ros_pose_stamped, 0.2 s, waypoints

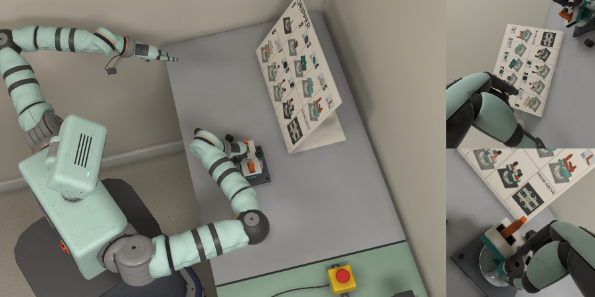R 497 -66 89, -1 1 -100, 95 -30 -1, 10, tips 9 23 104, 13 54 105, 5 37 56. L 478 302 223, 45 8 -89, -64 73 -26, 61, tips 13 11 103, 13 -89 104, 5 -37 63. Base. Camera 74 -784 1838, 21 40 -89, 81 -59 -7
right_pose: {position: {x: 0.4966, y: -0.0660, z: 0.0893}, orientation: {x: -0.806, y: -0.592, z: 0.001, w: 0.007}}
right_gripper: {position: 0.0098}
right_thumb: {thumb_x: 0.0087, thumb_y: 0.0231, thumb_z: 0.1038}
right_index: {index_x: 0.0128, index_y: 0.0543, index_z: 0.1049}
right_middle: {middle_x: 0.0054, middle_y: 0.0367, middle_z: 0.0555}
left_pose: {position: {x: 0.4779, y: 0.3016, z: 0.2231}, orientation: {x: -0.366, y: 0.901, z: -0.049, w: 0.230}}
left_gripper: {position: 0.0607}
left_thumb: {thumb_x: 0.0128, thumb_y: 0.0106, thumb_z: 0.1032}
left_index: {index_x: 0.0130, index_y: -0.0888, index_z: 0.1039}
left_middle: {middle_x: 0.0047, middle_y: -0.0368, middle_z: 0.0630}
base: {forward: 0.0000, left: 0.0000, turn_left: 0.000}

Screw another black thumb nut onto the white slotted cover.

right_pose: {position: {x: 0.4971, y: -0.0655, z: 0.0899}, orientation: {x: -0.835, y: -0.550, z: -0.002, w: -0.002}}
right_gripper: {position: 0.0070}
right_thumb: {thumb_x: 0.0107, thumb_y: 0.0231, thumb_z: 0.1038}
right_index: {index_x: 0.0128, index_y: 0.0553, index_z: 0.1049}
right_middle: {middle_x: 0.0054, middle_y: 0.0367, middle_z: 0.0569}
left_pose: {position: {x: 0.4781, y: 0.3023, z: 0.2227}, orientation: {x: -0.369, y: 0.898, z: -0.052, w: 0.233}}
left_gripper: {position: 0.0606}
left_thumb: {thumb_x: 0.0127, thumb_y: 0.0102, thumb_z: 0.1033}
left_index: {index_x: 0.0138, index_y: -0.0890, index_z: 0.1043}
left_middle: {middle_x: 0.0047, middle_y: -0.0367, middle_z: 0.0629}
base: {forward: -0.0005, left: -0.0005, turn_left: 0.001}
